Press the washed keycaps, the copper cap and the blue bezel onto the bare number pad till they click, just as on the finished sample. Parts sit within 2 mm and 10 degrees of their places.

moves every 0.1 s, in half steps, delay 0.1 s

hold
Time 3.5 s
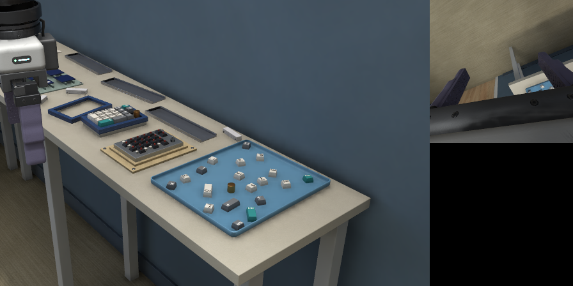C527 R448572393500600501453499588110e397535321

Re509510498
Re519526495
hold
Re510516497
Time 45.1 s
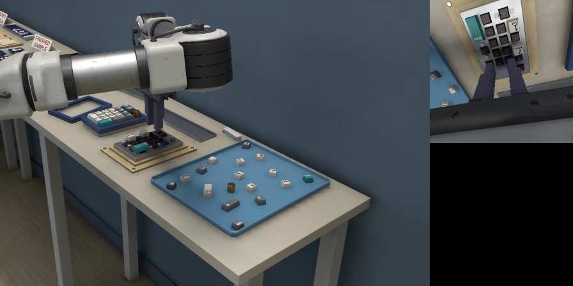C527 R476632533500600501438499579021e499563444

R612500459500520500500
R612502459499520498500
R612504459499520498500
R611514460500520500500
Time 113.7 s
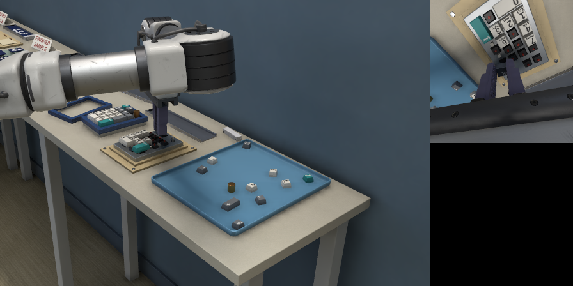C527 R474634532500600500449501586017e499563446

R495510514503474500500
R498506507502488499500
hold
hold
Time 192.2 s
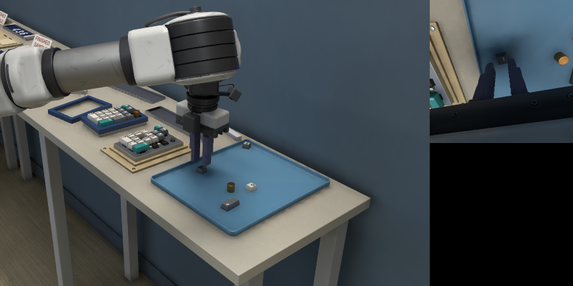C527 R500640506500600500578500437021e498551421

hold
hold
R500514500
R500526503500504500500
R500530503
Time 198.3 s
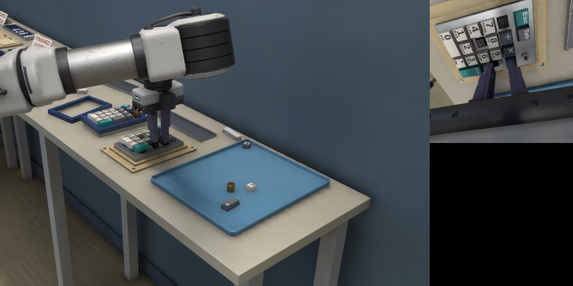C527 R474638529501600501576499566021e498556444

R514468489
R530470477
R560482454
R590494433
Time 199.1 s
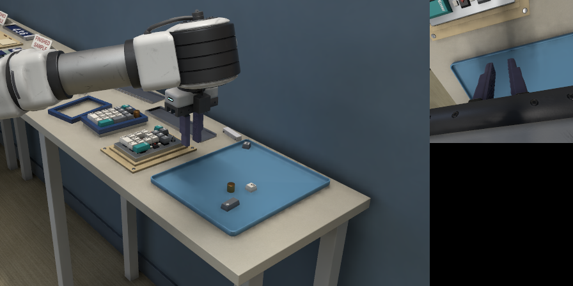C527 R499632510500600500576500565021e499553419

R604516422
R600528426500502500500
R584534438
R563534454
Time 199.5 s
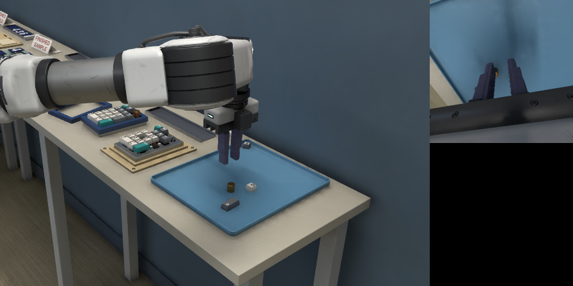C527 R519636494500600500576500565021e497557408

R538526471
R521516484500500500500
R508506494
hold
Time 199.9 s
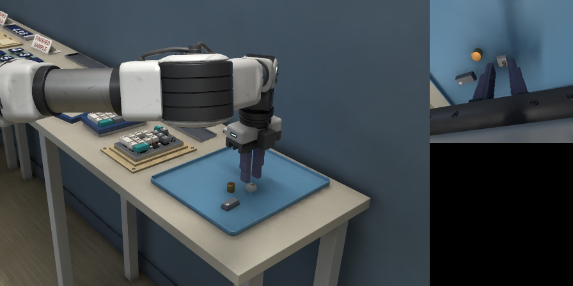C527 R526640489500600500576500565021e497559406

hold
R500512503
R500524503
R500528503500498500500
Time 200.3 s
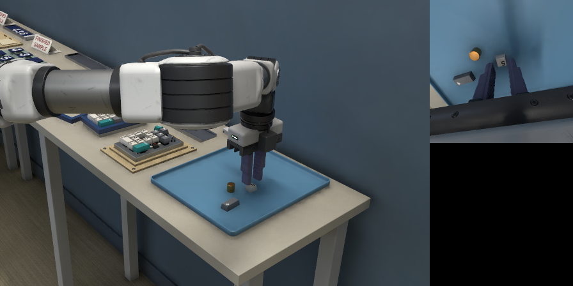C527 R526643489500600500576500565021e498561406

R500524500
R500514500
R500508500
hold
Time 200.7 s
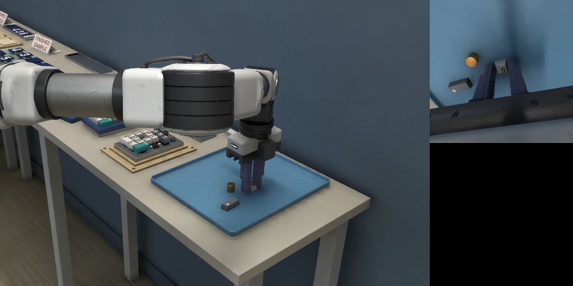C527 R526646489500600500576500565021e498562407

R500502500
hold
hold
R500500500500500500492
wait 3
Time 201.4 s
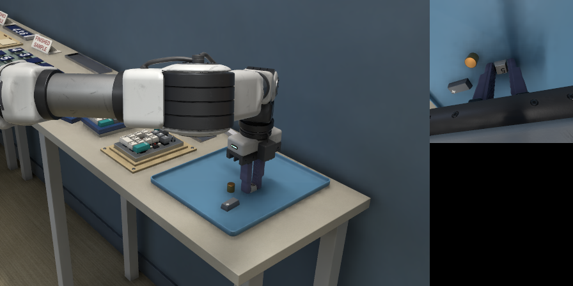C527 R526646489500600500576500565017e498562407

R500490500
R500470500
R494448505500496500500
R480436513500486500500
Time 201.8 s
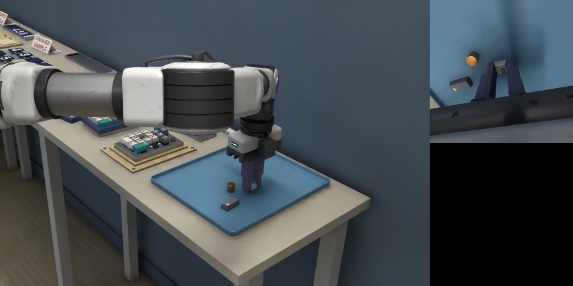C527 R526642489500600500576500565017e497560406

R453442531500466500500
R423462551500444500500
R401482568500430500500
R394494572500424500500
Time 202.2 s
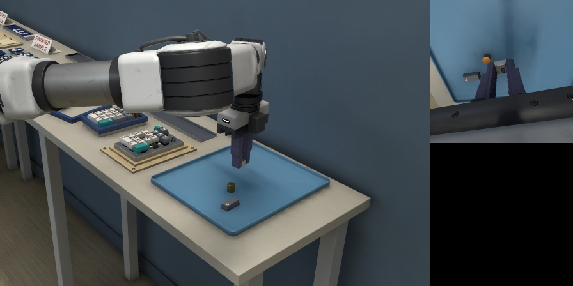C527 R515633497500600500555499584017e498555411

R394498572500422500500
R394500572500422500500
R392502573500424500500
R393502574500424500500
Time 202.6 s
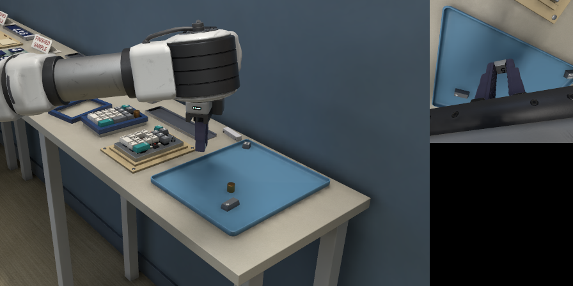C527 R494632512501600500504500600017e500556425

R396504572500424500500
R398510571500426500500
R409514562500434500500
R428516550501448502500
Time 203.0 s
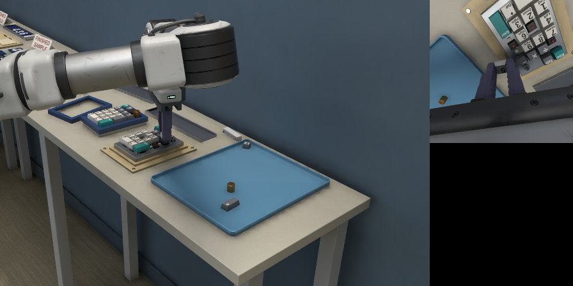C527 R473634526501600500454500589017e499558443

R452514532501464502500
R472510519500480500500
R487506510500490500500
R495502504
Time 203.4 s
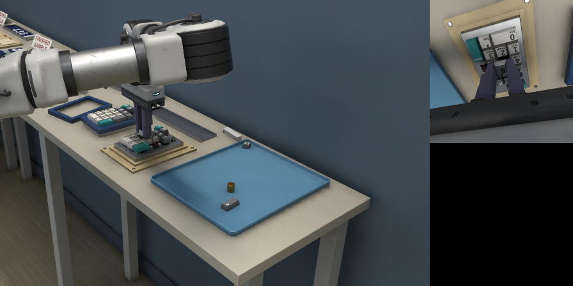C527 R464636532501600500435500576017e498560450

hold
hold
R500502500
R500504500498500501500
R500506500
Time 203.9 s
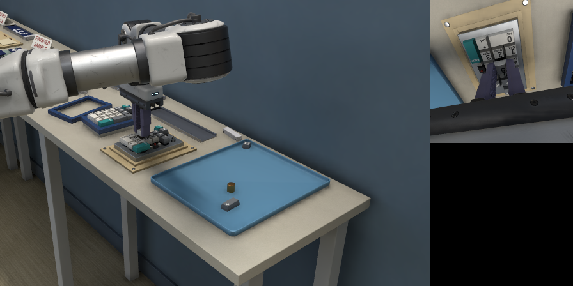C527 R464636533500600500434500576017e498560450

R500506500
R500506500
hold
hold
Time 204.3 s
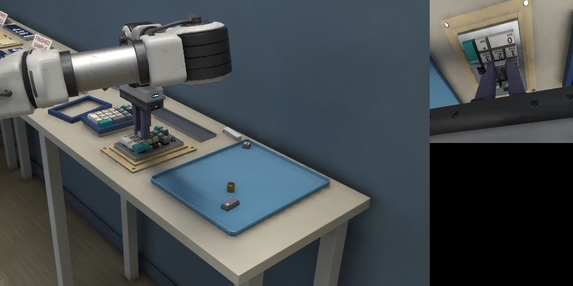C527 R464638533500600500434500575017e498561450

hold
R500500500500500500510
R500500500500500500504
hold
hold
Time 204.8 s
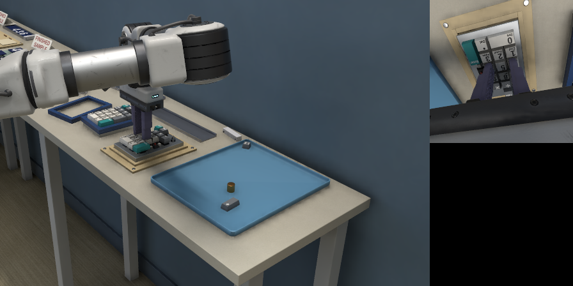C527 R464638533500600500434500575021e498561450

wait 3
R502496499
R504494495
R510494487
R517496482
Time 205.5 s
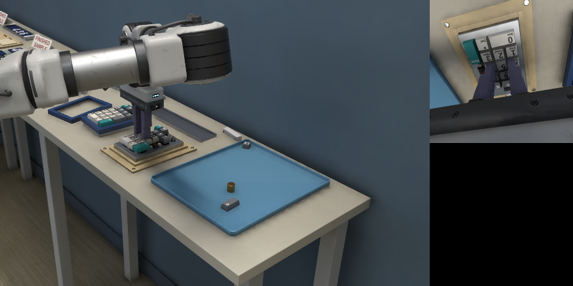C527 R464637532500600500434500576021e498560449

R515502486
R507508492
R500516497
R500518500
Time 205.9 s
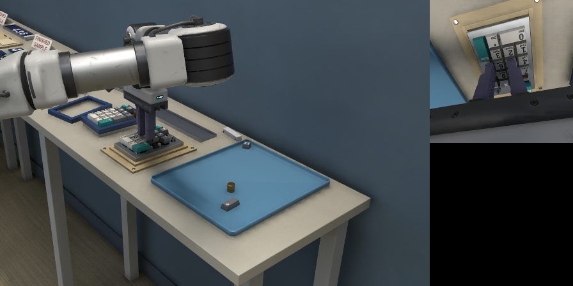C527 R466637530500600500434500575021e499560447

R500518500
R500518500
hold
hold
R500496500
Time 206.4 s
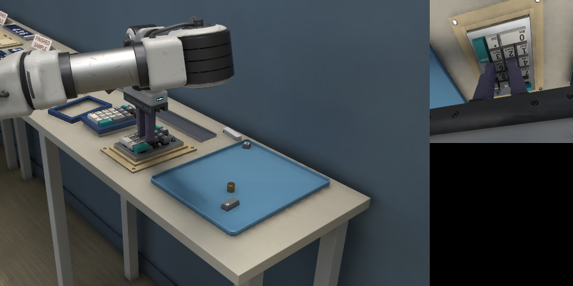C527 R466638530500600501434499575021e499561446

R503476500
R515466503499496498500
R536468505499490498500
R571484511500482500500
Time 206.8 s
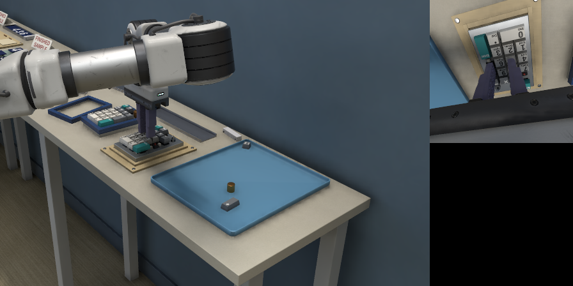C527 R468633530500600500433500574021e498558446

R603494516500476500500
R622500517500472500500
R623500519500470500500
R623500519502468499500
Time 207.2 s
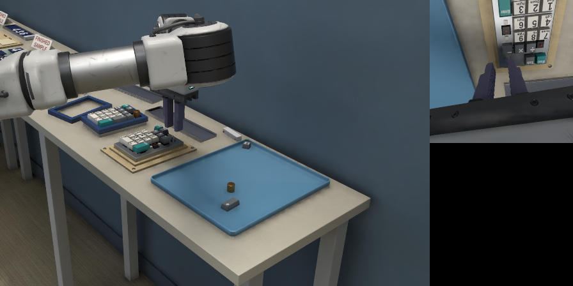C527 R489632533500600500422500562021e499560444

R624502521502468499500
R621514520502470499500
R616526520502472499500
R595534515500476497500
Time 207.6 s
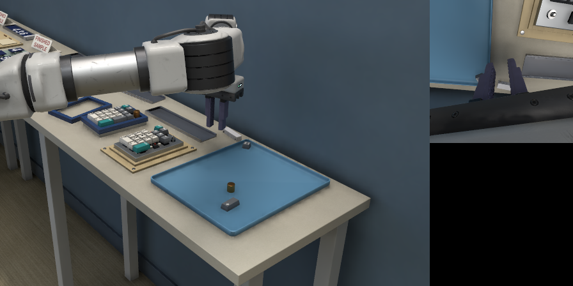C527 R513634536499600500410499544021e499565448

R571534514500482497500
R540524510500490497500
R522514503
Re501562492
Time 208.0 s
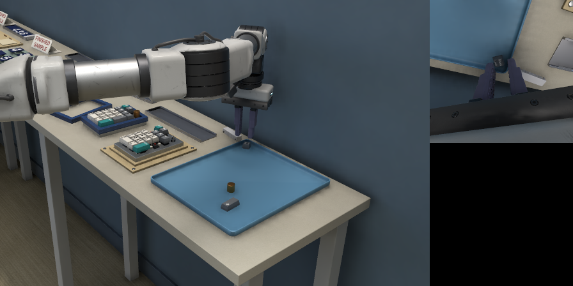C527 R526639538500600500406500534021e498569452

hold
R500500500502500499500
Re502562493
hold
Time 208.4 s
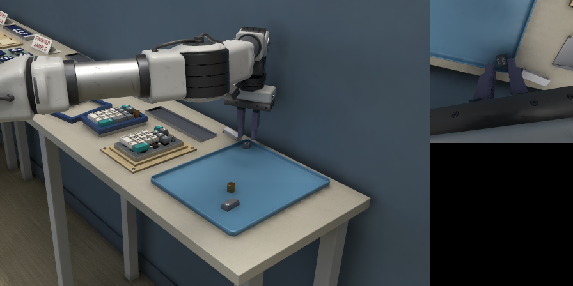C527 R527639538501600501406501534021e498572452

hold
hold
hold
hold
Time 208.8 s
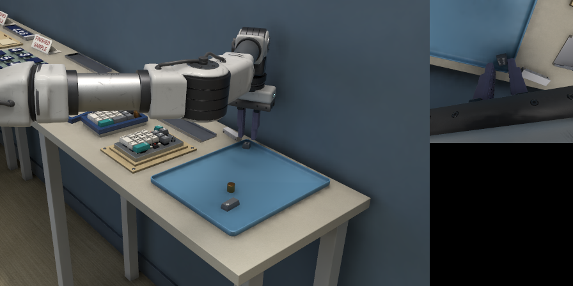C527 R526640538501600501406501534021e498577451

hold
hold
hold
R498500491500514500500
R497500480500532500500
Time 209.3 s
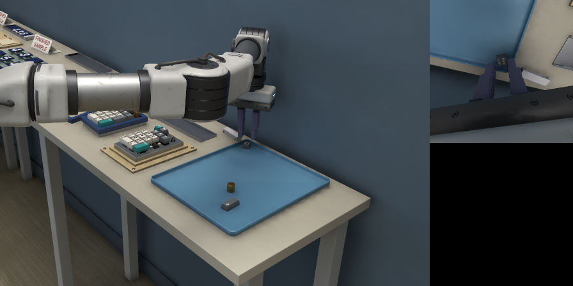C527 R526640538501600501407501537021e498577451

R495500461500562500500
R490500445500586500500
R488500436500600500500
R487500434500604500500
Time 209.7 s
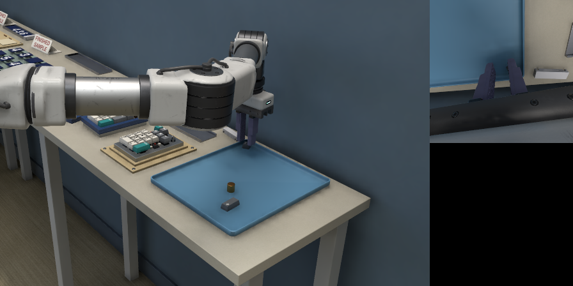C527 R525640528502600500438501579021e500577440

R487500434501604502500e505512431
R489502433500604503500
R489502433500604503500
R489500433500604500500
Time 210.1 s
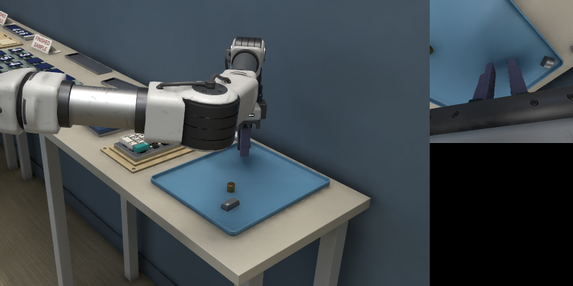C527 R522640515501600500505500600021e501579426

R489500433500604500500
R489500433501604502500e492514433
R487502434501604502500e488520436
R487502434501604502500
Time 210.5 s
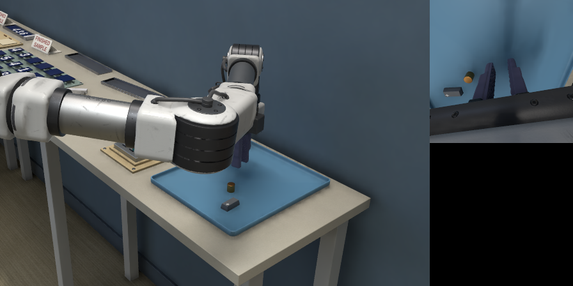C527 R520640501501600500570500572021e499581413

R488500436500604500500
R490500435500604500500
R489500433498604501500
R489502433501604502500
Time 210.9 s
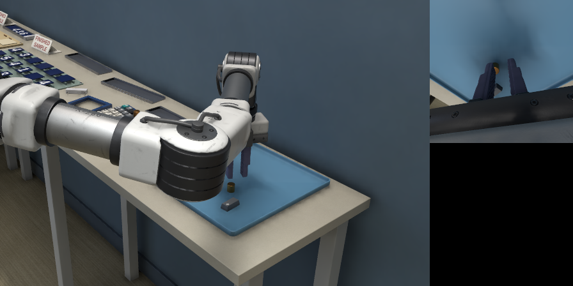C527 R518640488501600500600499508021e495583400

R488500436501602502500e474520439
R489500440500598500500e473522445
R491500452498582501500
R494500462500562500500
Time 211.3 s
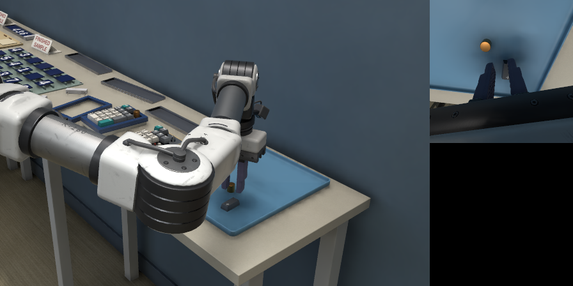C527 R515640476500600500584500445021e490587389

R497500477500538500500
R497500487500520500500
R499500496
R500500497500502500500
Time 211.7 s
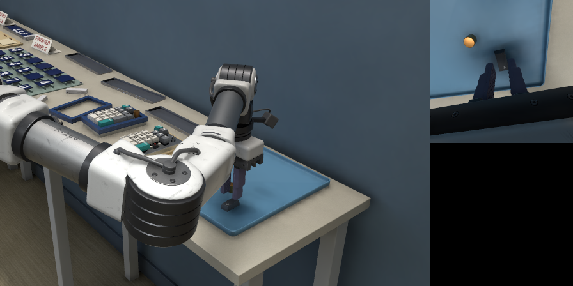C527 R515640473500600500572500431021e488587386

hold
R500500500
hold
R498508501
R498522501498502501500
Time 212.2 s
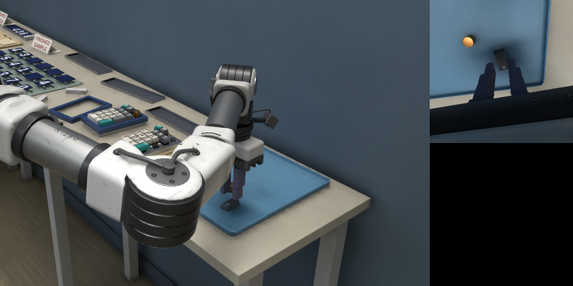C527 R515640473501600500572500431021e488588386

R498530501
R500528500
R500520500500502500500
R500512500
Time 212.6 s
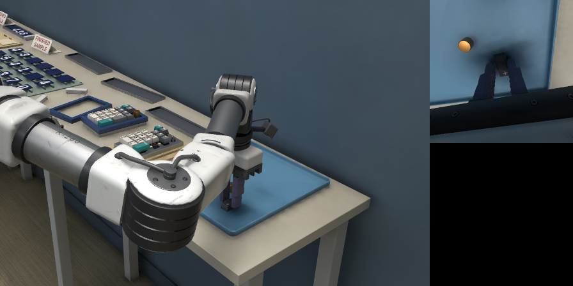C527 R515646473500600500571500430021e488590386

R500506500
hold
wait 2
R500500500500500500493
hold
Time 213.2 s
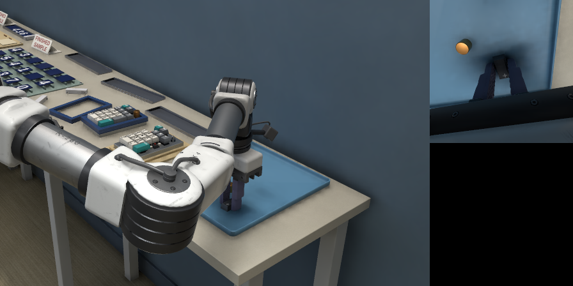C527 R515647473500600500571500429021e488590386

hold
hold
R500488500
R500468500
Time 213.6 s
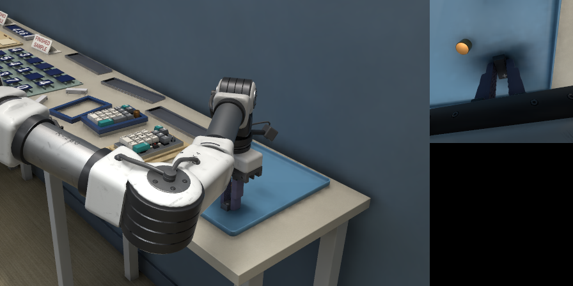C527 R515646473500600500571500429017e488590386

R497448502500492500496
R490436510500480500500
R479444526500456500500e515476519
R466460544500430500500
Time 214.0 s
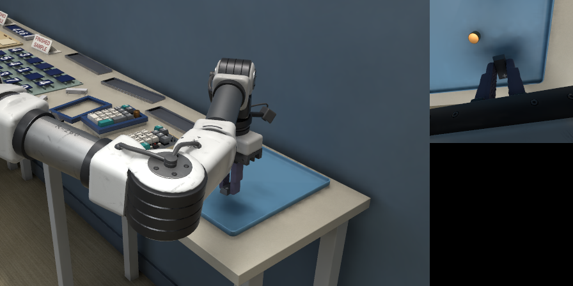C527 R513635475500600500580500440017e490584387

R455480557500410500500
R451492561500402500500
R451500561500400500500
R451502561501400502500
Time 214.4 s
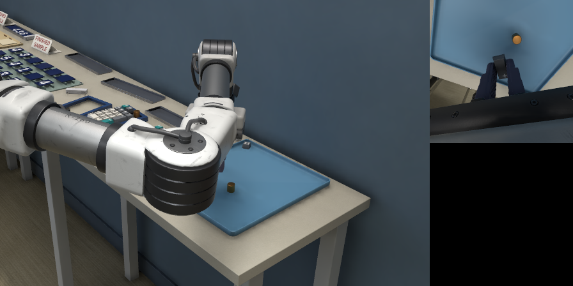C527 R504632487500600500600500501017e495581397

R452500559500400500500e518500557
R452498559500400500500
R452500559500400500500
R452500559501402502500
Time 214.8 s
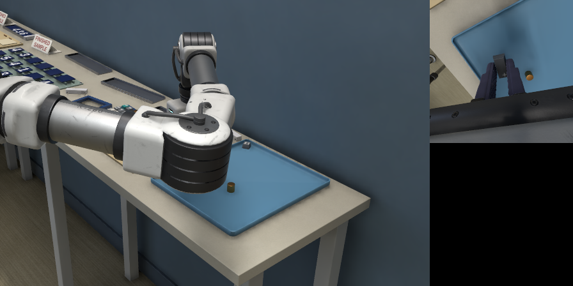C527 R494632499500600500576500565017e498580408

R453500561501402502500
R452500562500400500500
R451500561502400499500e506498571
R451500561502400499500
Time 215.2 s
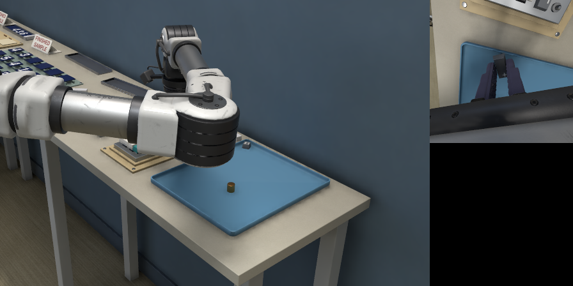C527 R484632511500600500518500598017e500578422

R452504559500402500500
R454510558500404500500
R459516552500414500500
R468518540500432500500
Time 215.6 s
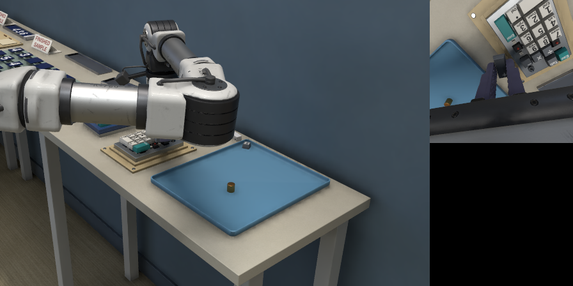C527 R475634523500600500454500589017e500578435

R478514527500454500500
R488510517500472500500
R495506509501486502500
hold
